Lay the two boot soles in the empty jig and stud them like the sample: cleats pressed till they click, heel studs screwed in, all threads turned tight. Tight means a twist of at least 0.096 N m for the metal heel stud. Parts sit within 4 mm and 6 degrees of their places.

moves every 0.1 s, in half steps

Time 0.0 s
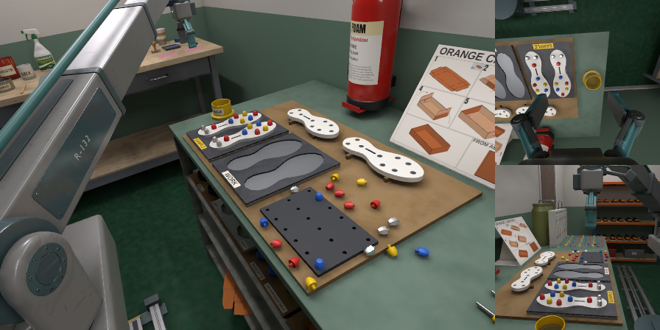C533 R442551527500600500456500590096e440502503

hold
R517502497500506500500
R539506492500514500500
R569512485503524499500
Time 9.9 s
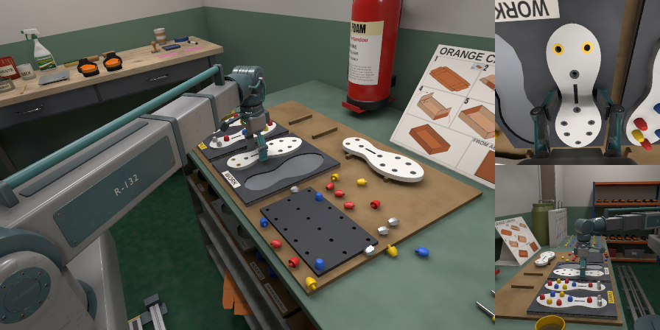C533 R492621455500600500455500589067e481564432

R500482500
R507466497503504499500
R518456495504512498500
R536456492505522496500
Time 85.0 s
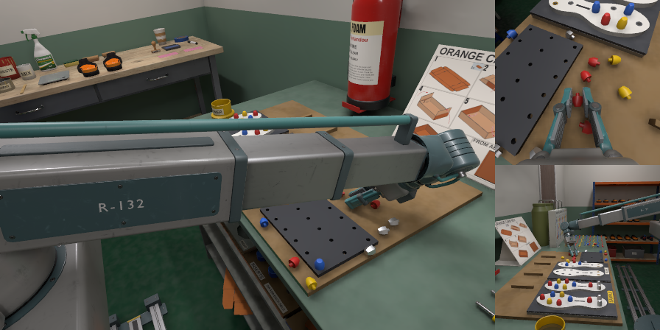C533 R548623392441571540555499583017e559576361

hold
hold
hold
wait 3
R500490500
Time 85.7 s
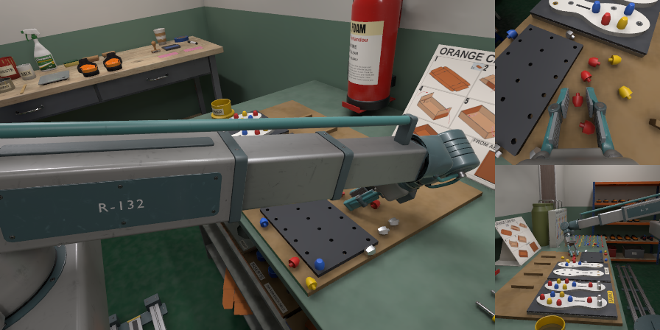C533 R548623392441571540555499583029e559576361

R500480500499500502500
R502468497506500509500
R505462496512498518503
R513468492515498521500
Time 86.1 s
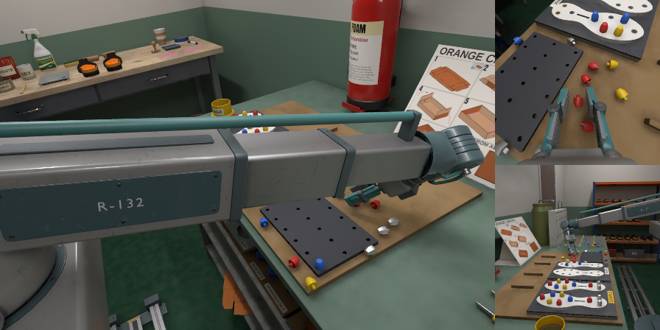C533 R548619392439568541555500583029e561574360

R517480489511500519500
R513490492
R507496497504500505500
hold
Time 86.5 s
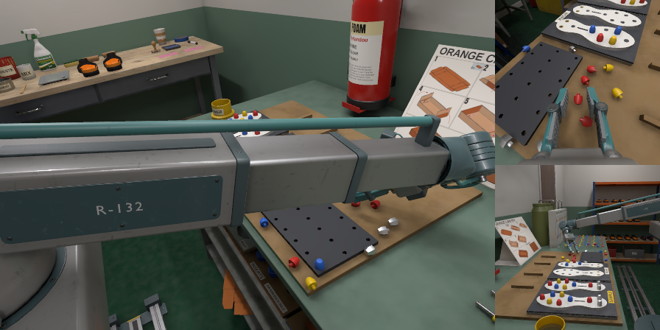C533 R551615391433559545555500583032e566576358

R500500500502500501500
hold
hold
hold
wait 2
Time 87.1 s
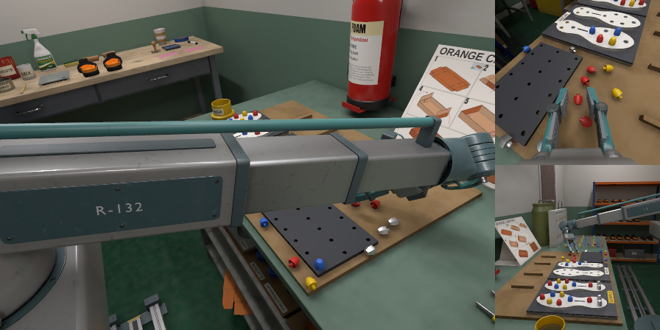C533 R551615391433559545555499583032e566576357

R500520500
R500536500497500501500
R500542500
R500536500
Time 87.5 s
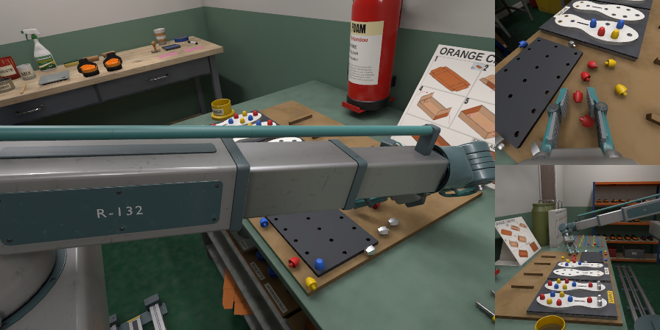C533 R551621391432559544555500583032e566580358

R500524500
R500516500
R500510500
hold
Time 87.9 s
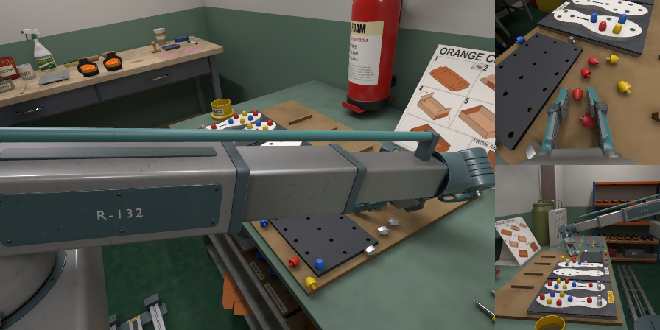C533 R551623391432559544555500583032e566583358

hold
R500504500500502500468
hold
hold
hold
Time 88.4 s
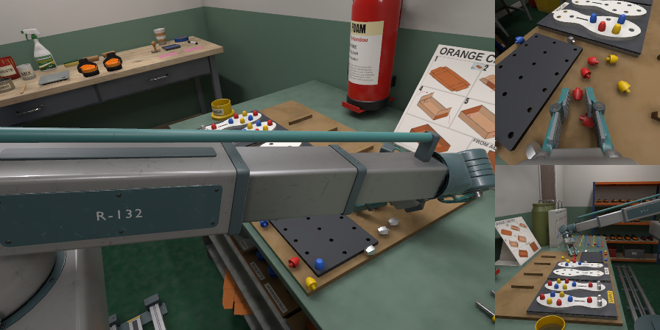C533 R551623391433559545556500583021e566583357

R499504502
hold
hold
hold
R499498502
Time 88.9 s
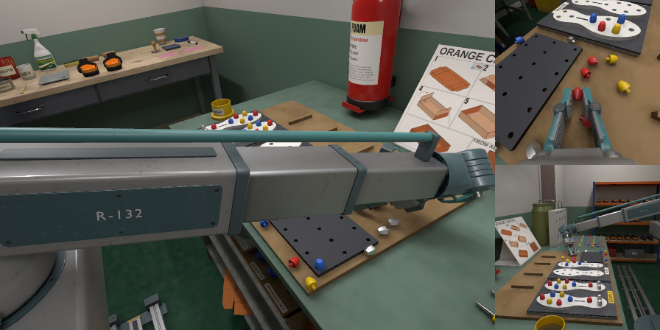C533 R551623391433559545556500583017e566583357

R501490503501498498500
R505474515512488486500
R511462527527474470500
R515460546542458454500
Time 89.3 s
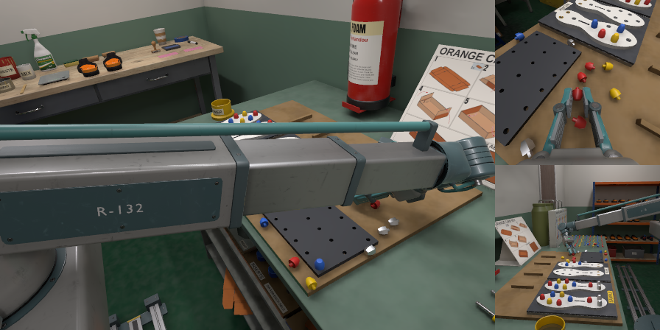C533 R552619394435562545547487587017e566579359

R520464561554446442500
R521470571560436437500
R520476575563430436500
R515482579562428435500
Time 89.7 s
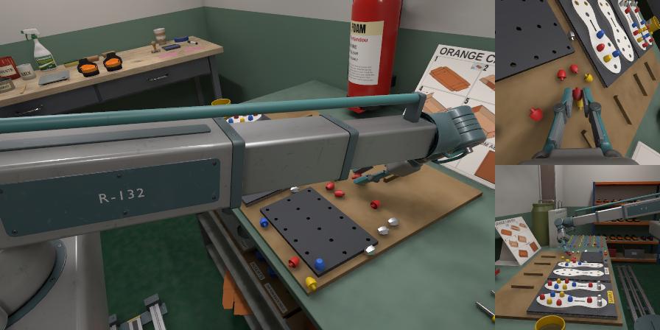C533 R555614405442569544501446584017e566571369

R511484581562426435500
R506486583560424434500
R500488581557420435500
R492490581554418435500
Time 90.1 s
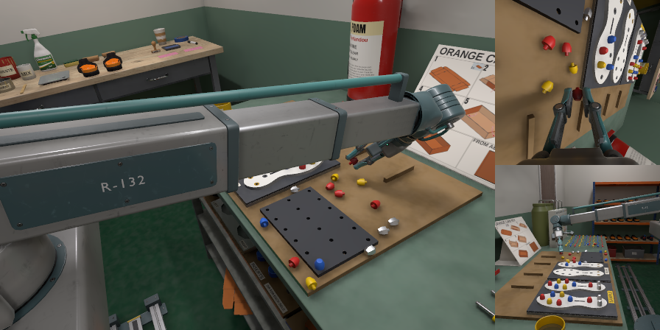C533 R556612420450574545445433549017e563566381

R485492581553418437500
R475496579553416437500
R464500574550414437500
R451502568550412437500
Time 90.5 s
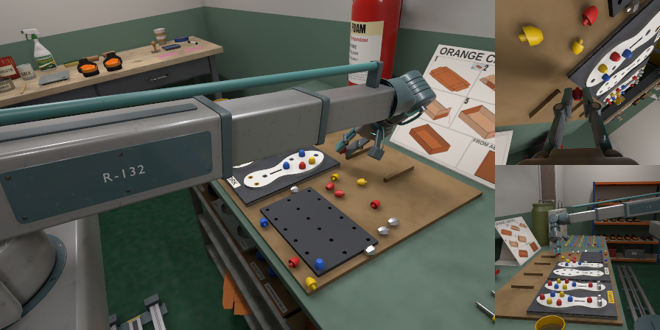C533 R552611433456578544411454493017e557563393

R442506560548412438500
R434510546547412440500
R432514534542418444500
R441518521530440462500
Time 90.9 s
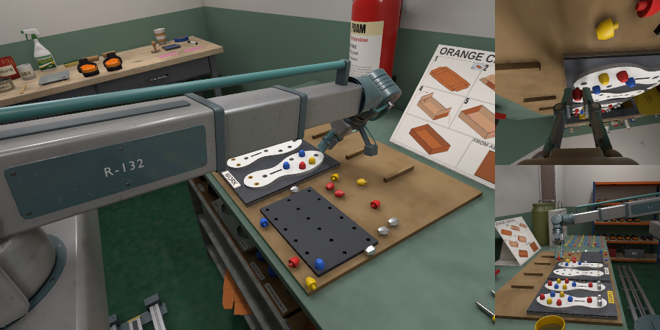C533 R541613441462581545419494442017e544563401

R457518510515466481500
R476514504
hold
hold
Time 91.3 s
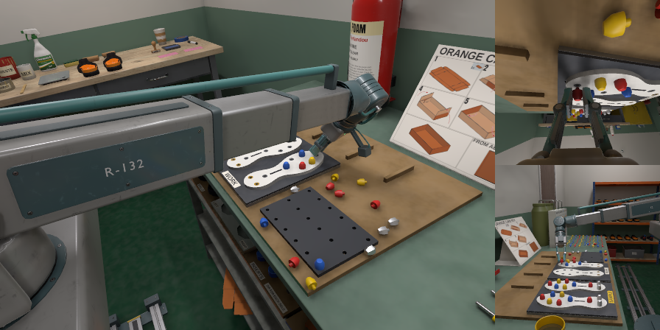C533 R536615442461581544425500434017e539564402

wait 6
R500502500
R500506500
R500508500
R500510500
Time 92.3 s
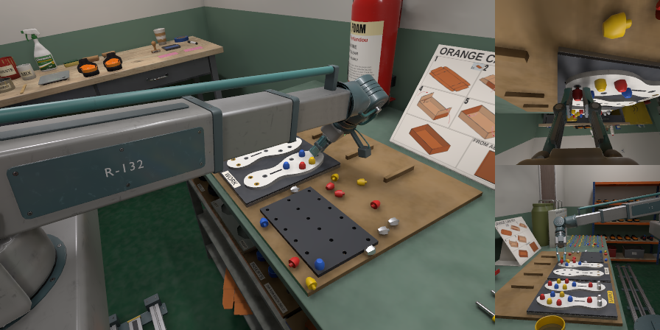C533 R536616442461581544425500434017e539565402

R500510500
R500508500
R500506500
hold
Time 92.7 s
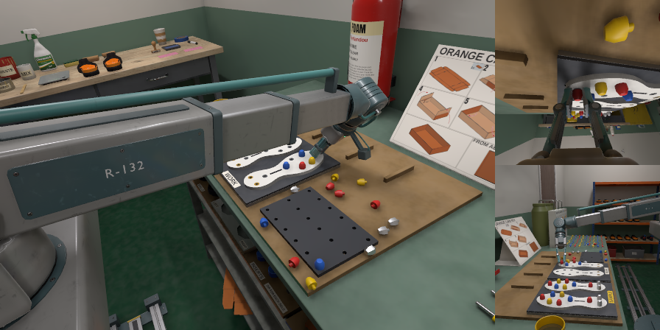C533 R536617442461581544425500434017e539566402

hold
R500502500500500500510
R500502500500500500509
hold
hold
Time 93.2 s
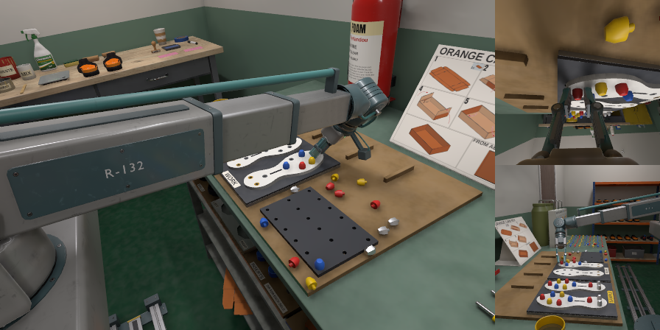C533 R537617442461581544425500434026e539566402

R500500500498500499500
R499494502489500491500
R498486503479500481500
R497478505471500474500
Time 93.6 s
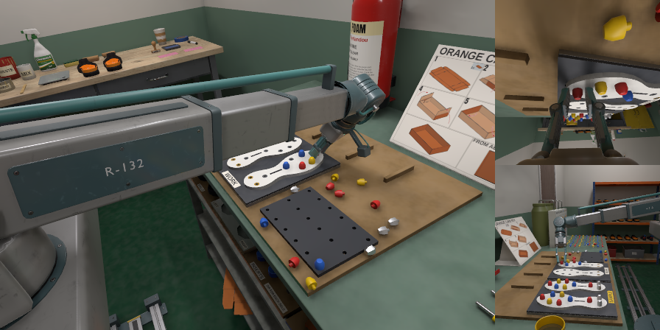C533 R536616442465585540425500434026e537564404

R497474505470500473500
R495476504468500472500
R495478504468500472474
R495486504468500472500
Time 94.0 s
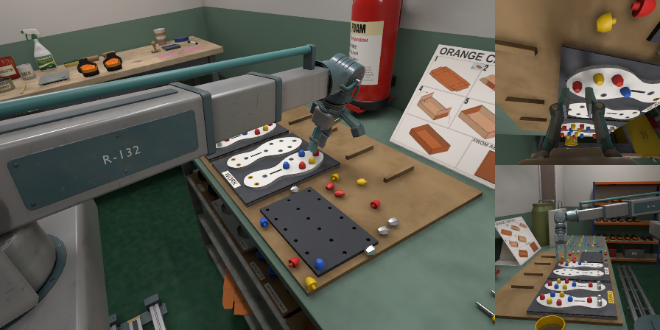C533 R536612443480595523425500434026e529555413

R497494505468500472500
R497500505468500472500
R498504503471500474500
R498502503479500481500
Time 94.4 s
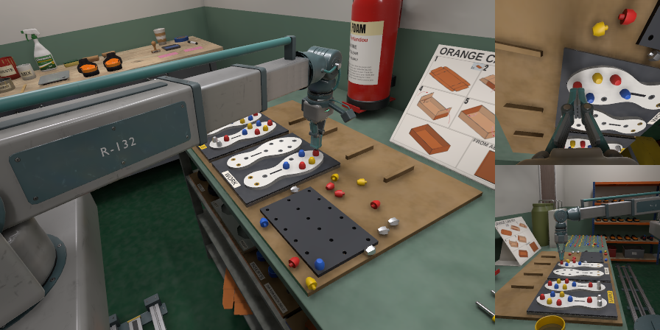C533 R535612444496600505425500434000e521552422

R499502502
R500506500
R500512500
R500518500
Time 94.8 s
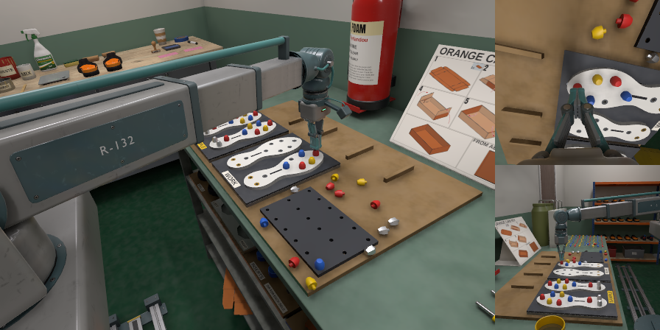C533 R535612444500600500425500434000e519553425

R500520500
R500520500
R500522500
R500528500
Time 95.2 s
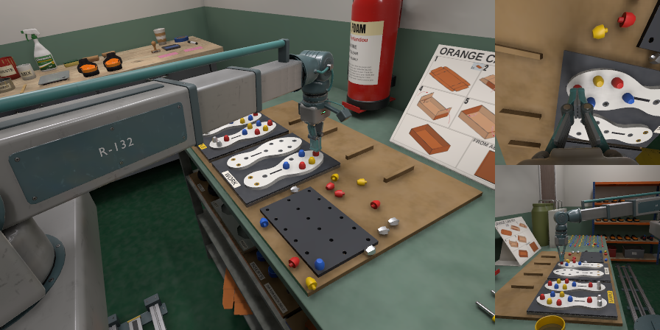C533 R535614444500600500425500434000e519555425

R500532500
R500534500
hold
hold
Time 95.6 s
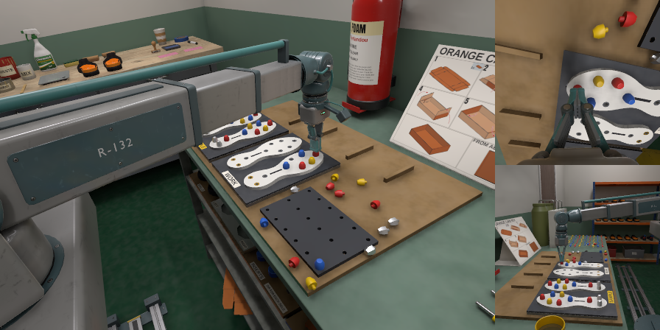C533 R535614444501600500425501434000e519555425

R500514500
R501496498499500502526
R507484490497498493500
R513474480498494482500
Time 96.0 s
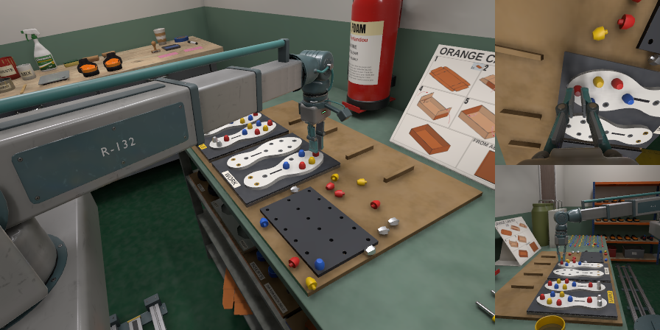C533 R536613443502600499425501434018e518554425

R519472472495490471500
R522480467494486462500
R525488466490484460500
R524492463489482459500
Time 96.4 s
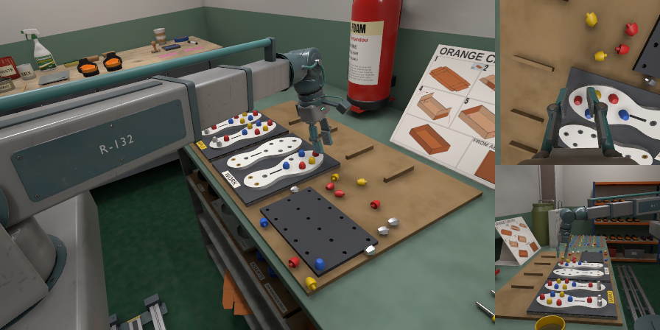C533 R539610438521598497431512428032e511552421

R525492461487482458500
R525494461486480460500
R525496461486480460500
R525498461485478461500
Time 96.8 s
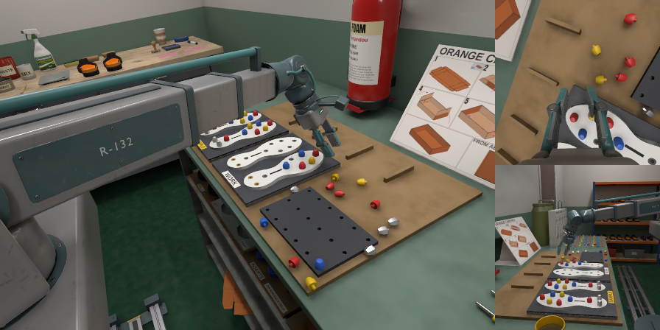C533 R544609431547588493446522419032e503555416

R525500461482478462500
R525500461481476464500
R524500463480476465500
R522502462480474465500
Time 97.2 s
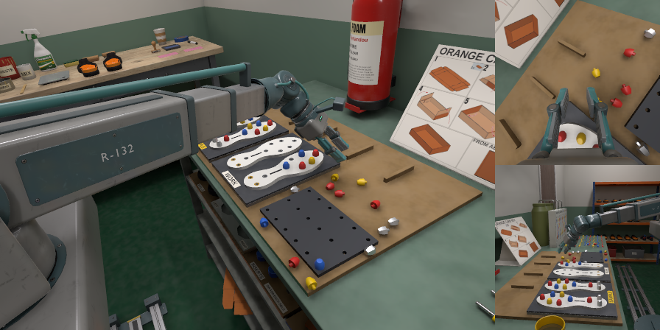C533 R548609424565575492463522410032e496561410

R524504463479474467500
R523508460478474469500
R524510463475474472500
R522512462474472474500
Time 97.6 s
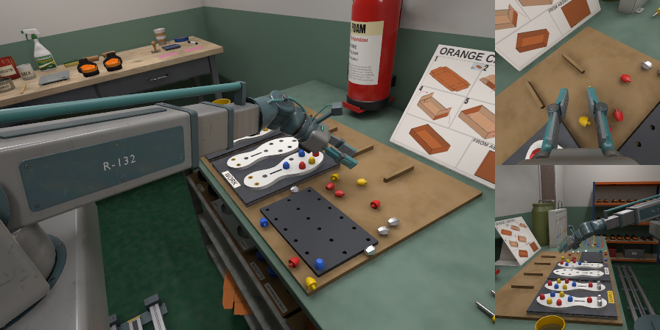C533 R552610417579561494481514403032e492568403

R522516467474472474500
R518522469473472475500
R514528475479480484500
R509528482487490494500
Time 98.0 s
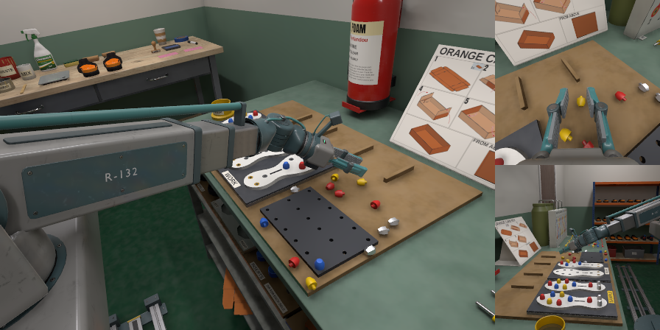C533 R555614412587550498497501400032e491576396

R505520492
hold
R500504500
hold
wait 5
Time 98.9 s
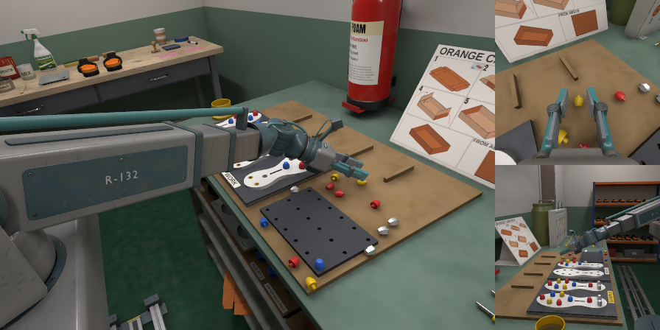C533 R556616412586550498497500400032e491579395

R501518498500502500500
R501536498
R501542498
R500534500
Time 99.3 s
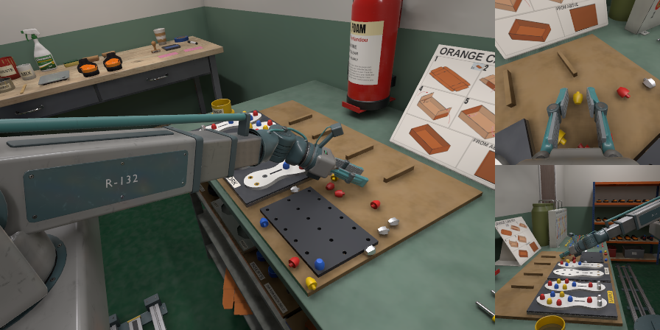C533 R556621411587550497496500400032e491583395

R500524500
R500516500
R500510500
hold
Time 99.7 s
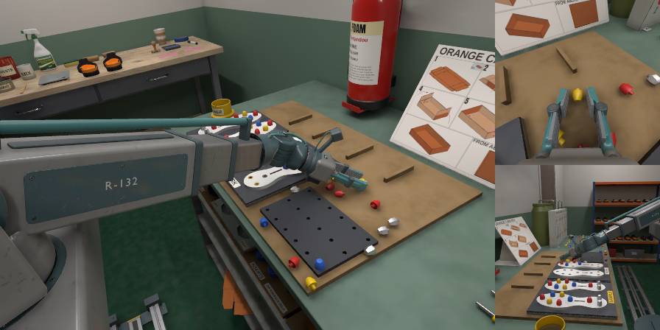C533 R556623411587550497496500400032e492585396

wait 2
R500502500500500500490
R500502500500500500490
R500502500499500502490
R501502498499502502490
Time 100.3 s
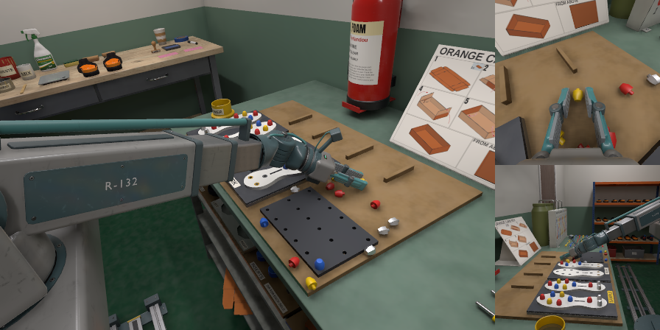C533 R556623412587549497497500400023e491586396

R501502498499502502478
hold
hold
R501502498500500500500
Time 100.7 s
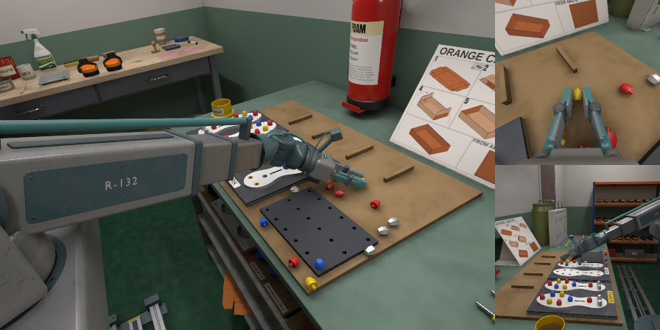C533 R556623412587550497496500400018e491585396

hold
hold
hold
R501498498
R503490499502502501500
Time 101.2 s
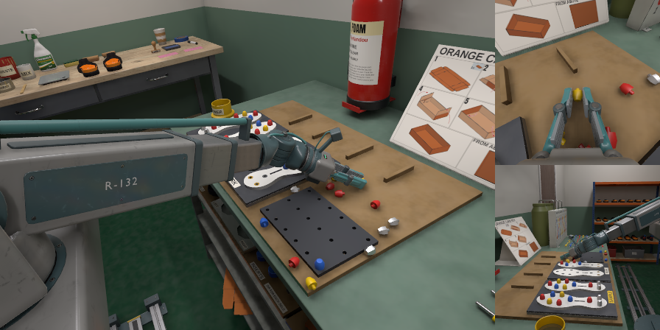C533 R556623412587550497496500400017e491586396

R507476514509506504500
R515462536522512507500
R525460569540522516500
R533462596555530526500
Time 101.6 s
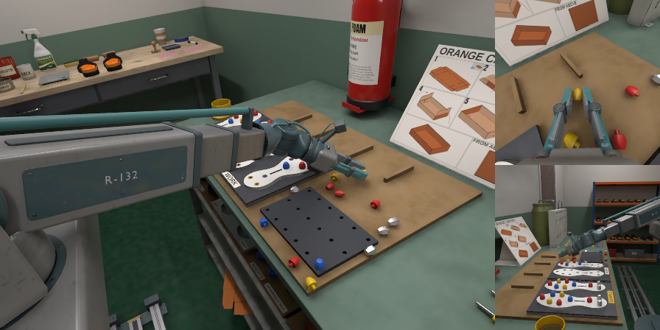C533 R558618417584554497490511401017e495580400

R535468614562534533500
R530472622564534537500
R517478624560534539500
R503482624556532542500
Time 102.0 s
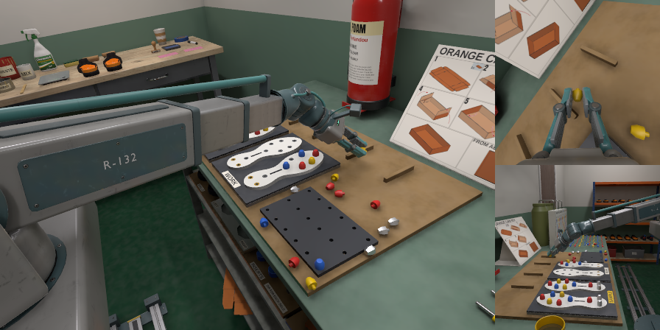C533 R563613437571570504465540416017e507568416

R482486619553528544500
R461488611550524547500
R434492590547522549500
R412494569543522552500
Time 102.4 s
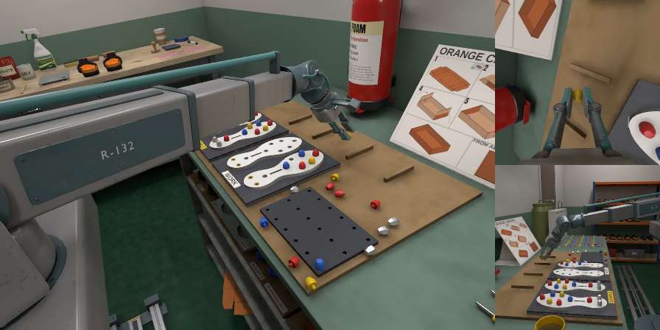C533 R559611454555582515443550435017e513560427

R396498542538522551500
R387500519537522553500
R386504499533522555500
R384508487532522557500
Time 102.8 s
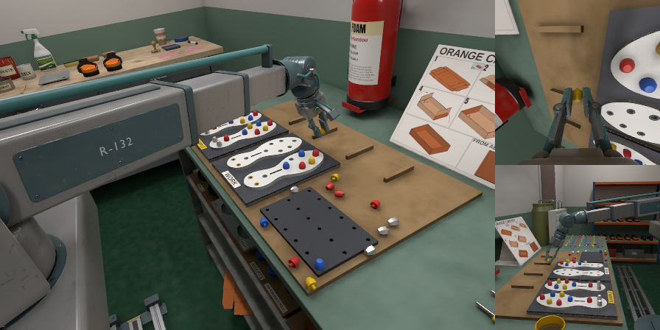C533 R540611462528591531419540458017e508556424

R387510476528524559500
R388510467527524558500
R397510464523522556500
R409512464519520551500
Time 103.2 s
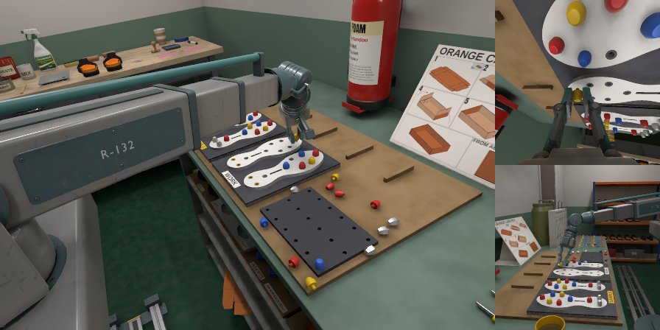C533 R521612457502590544404515475017e503558413

R431514470512512536500
R453514477504506519500
R475510486
hold
